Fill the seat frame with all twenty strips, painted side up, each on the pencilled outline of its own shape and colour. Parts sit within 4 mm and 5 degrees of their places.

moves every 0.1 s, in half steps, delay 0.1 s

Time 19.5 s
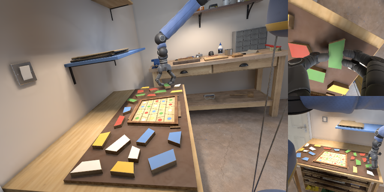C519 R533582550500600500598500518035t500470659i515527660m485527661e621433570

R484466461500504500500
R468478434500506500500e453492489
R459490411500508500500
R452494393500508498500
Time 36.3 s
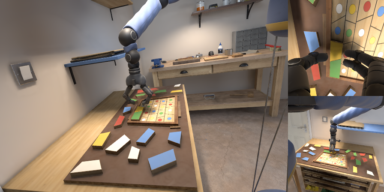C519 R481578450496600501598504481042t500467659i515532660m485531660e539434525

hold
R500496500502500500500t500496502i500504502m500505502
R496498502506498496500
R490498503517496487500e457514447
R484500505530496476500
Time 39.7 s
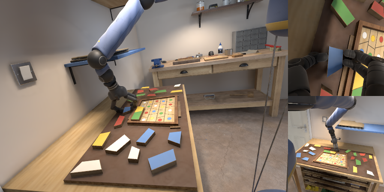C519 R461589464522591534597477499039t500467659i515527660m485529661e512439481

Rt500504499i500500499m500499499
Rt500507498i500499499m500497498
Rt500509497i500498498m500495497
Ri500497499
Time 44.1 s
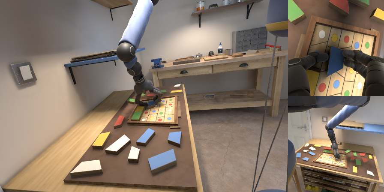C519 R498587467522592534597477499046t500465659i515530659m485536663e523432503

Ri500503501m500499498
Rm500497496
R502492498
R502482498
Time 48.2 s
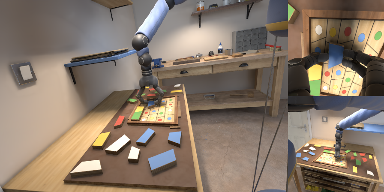C519 R499585465500600499600500490035t500470659i515527660m485527660e552435537

R502474498
R502468498502504500500
R500468498502518500500
R496472498500534500500
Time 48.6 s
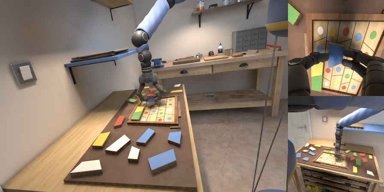C519 R499579465500600500599500485035t500470659i515527660m485527661e553433539

R494480500500556500500e502498502
R490490501500576500500
R490494501500588500500
R490496501500596502500
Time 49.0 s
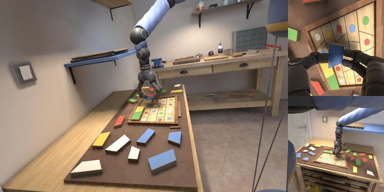C519 R497577465500600500578500438035t500470659i515527660m485527661e554434539

R488496501500598504500e504512502
R490498501500598502500e502514500
R488496499498600502500e504514502
R490498499498600504500e504514502
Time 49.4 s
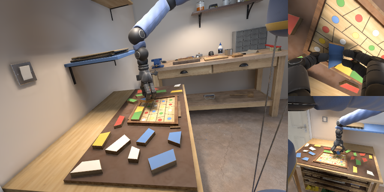C519 R494577466498600500506500400035t500470659i515527660m485527661e554437540

R488496501498598504500e504514502
R488496501498598504500e504514502
R490498501498600504500
R488496501496600504500
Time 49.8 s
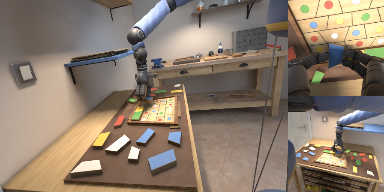C519 R491577467496600501445499417035t500470659i515527660m485527661e555440540

R490496501496598504500e506518502
R490498501496594504500e502512500
R490496499496586504500e500512498
R492498500496578504500e502510500
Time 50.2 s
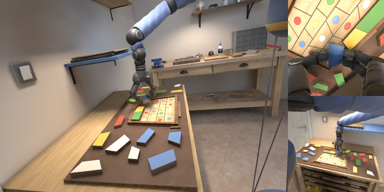C519 R488577467495600501402495479035t500470659i515527660m485527661e556443540

R494498500496566502500e502510500
R494500500496552502500
R496502500498538502500
R498502498500526502500
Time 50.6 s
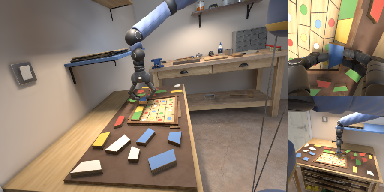C519 R487578468494600501401494512035t500470659i515527660m485527661e556445540

R500500498500514500500
R502500498500506500500
hold
hold
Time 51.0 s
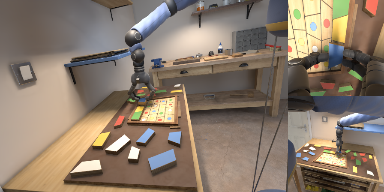C519 R486579468494600501402494519035t500470659i515527660m485527661e556445540

hold
R502496498500500500500
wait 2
R498498498
R494500498500502500500
R494500498
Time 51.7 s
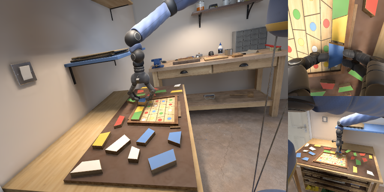C519 R485579468494600501402494520035t500470659i515527660m485527661e555446539

R498502498
R502506498
R504510498
R502508498
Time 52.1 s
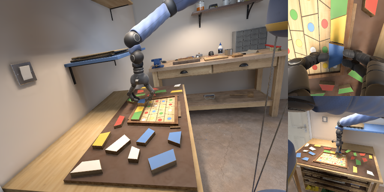C519 R485581467494600501402494520035t500470659i515527660m485527661e555447539

R502506496
R502508496
R502510496
R500510498
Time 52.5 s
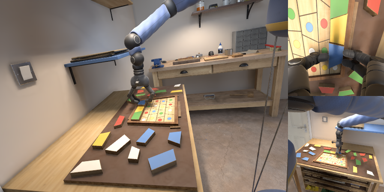C519 R485584467494600501402494520035t500470659i515527660m485527661e554448538

R498508500
hold
R502500498
hold
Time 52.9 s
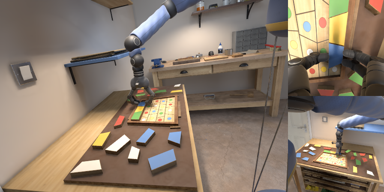C519 R484585467494600501402494520035t500470659i515527660m485527661e554449538

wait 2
Rt500504499i500497499m500497499
Rt500501500i500499500m500499500
Rt500498500i500502500m500502500
Rt500497500i500503500m500503500
Rt500495500i500505500m500505500
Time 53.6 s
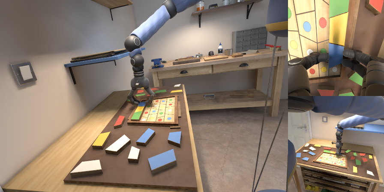C519 R484585467494600501402494520037t500469659i515528661m485528661e554449538

Ri500505500m500505500
Rt500498500
hold
R502492498
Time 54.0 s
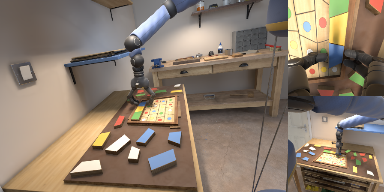C519 R484585467494600501402494520046t500465659i515533661m485533661e554449538

R502484498i500500499m500500499
R504476500
R508472504
R521476519500502500500e521486519
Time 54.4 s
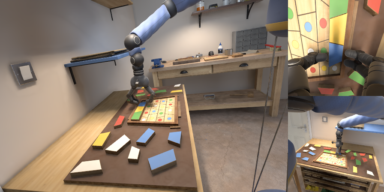C519 R485582468494600501402494520046t500465659i515533660m485533660e555447539

R540484538e536484530
R561494560500504500500
R576496577498506498500
R587496589498508498500
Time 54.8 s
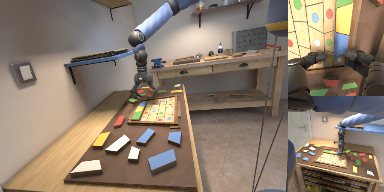C519 R494580478494600502403494522046t500465659i515533660m485533660e568444549

R591498594500508498500
R591498594500508496500
R591496594498508496500
R592498596498508496500
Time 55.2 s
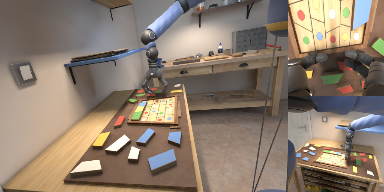C519 R515580501496600501404496529046t500465659i515533660m485533660e591440561

R592498596498508496500
R592498596500508496500
R593498594500508496500
R591500594500508498500
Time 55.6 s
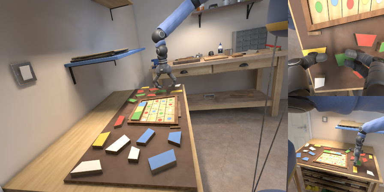C519 R532580519499600501406499534046t500465659i515533660m485533660e614435568

R589502591500508498500
R579506581500508498500
R564512566500506498500
R543514545500504500500
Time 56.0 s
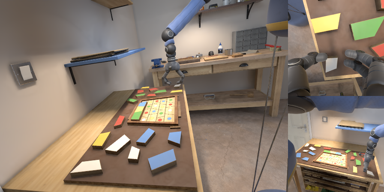C519 R550582538500600500408500539046t500465659i515533660m485533660e631429571

R527510526
R511504509
hold
hold
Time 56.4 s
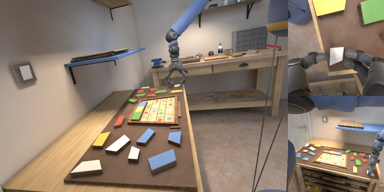C519 R555584543500600500408500540046t500465659i515533660m485533660e634428571

hold
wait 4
R500496498
hold
hold
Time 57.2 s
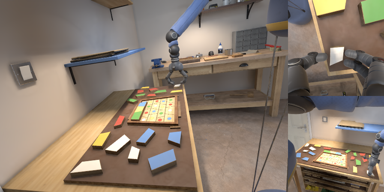C519 R554584543500600500408500540046t500465659i515533660m485533660e634428571

hold
R500502500
R498508502
R498514500
R500516498
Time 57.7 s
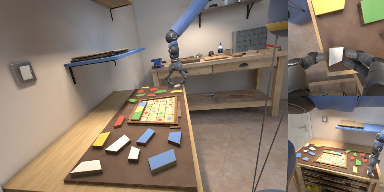C519 R554586543500600500408500540046t500465659i515533660m485533660e632429571

R502508498
Re500512500
hold
R502496498
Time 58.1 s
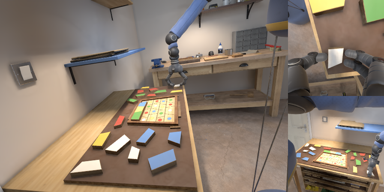C519 R554588543500600500408500540046t500465659i515533660m485533660e632429571

hold
Rt500503499i500496500m500496500
Rt500510499i500488500m500488500
Rt500507500
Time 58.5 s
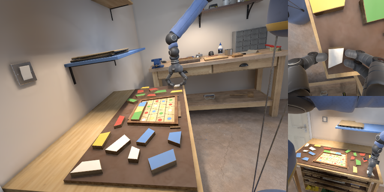C519 R554588543500600500408500540043t500467659i515532660m485532660e632429571

Ri500495500m500495500
Rt500501499i500500499m500500499
Rt500504497i500499498m500499498
Rt500506496i500496497m500496497
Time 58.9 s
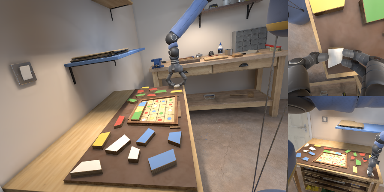C519 R554588543500600500408500540035t500469659i515527661m485527661e632429571

hold
Rt500507497i500494498m500494498
hold
R502494498
R502486498
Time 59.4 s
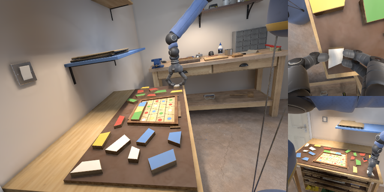C519 R554588543500600500408500540035t500470659i515527660m485527660e632429571

R502478498
R500468498500498500500
R498462496500494500500
R491460487500482500500e506502500
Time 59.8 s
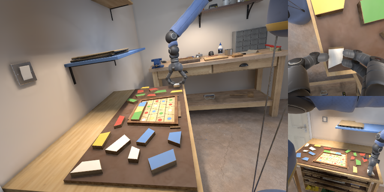C519 R554583543500600500408500539035t500470659i515527660m485527660e635428571

R477466477500466500500e492508500
R460478462500442500500
R445488449502422500500
R437496442502408500500
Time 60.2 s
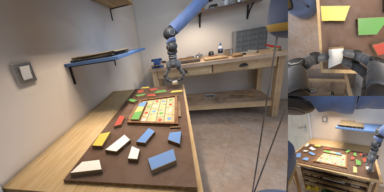C519 R547577538499600500400499507035t500470659i515527660m485527660e629430571

R434496436502400500500
R432496436502398500500e421520487
R434496436502398502500e419516485
R432496436504398502500e421516481
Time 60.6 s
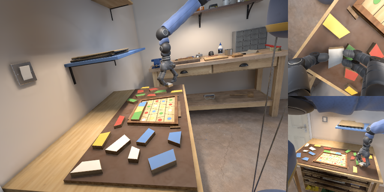C519 R532577525499600500421499438035t500470659i515527660m485527660e613434568

R430496434504396504500e421516479
R432496434504396502500
R430494436504398502500
R434496436504398502500
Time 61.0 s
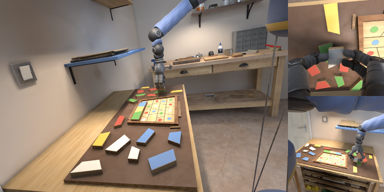C519 R515577509497600501496501400035t500470659i515527660m485527660e596438563

R434498436506398502500
R434496436506400502500e422508465
R434496438506402502500e424506463
R439494442506408502500e428504462
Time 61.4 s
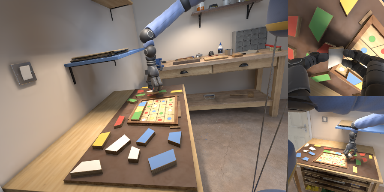C519 R502577498495600501558504419035t500470659i515527660m485527660e579440556

R449496449506418500500e436502464
R456498457504432500500
R466502466504446500500
R475502474502462502500
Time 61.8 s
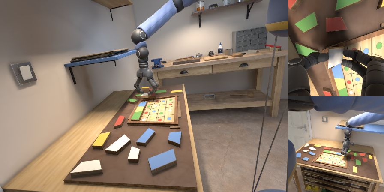C519 R491578488495600501593505463035t500470659i515527660m485527660e568440549

R485500483502476502500
R495500490502486500500
R498498494500494500500
R500498498
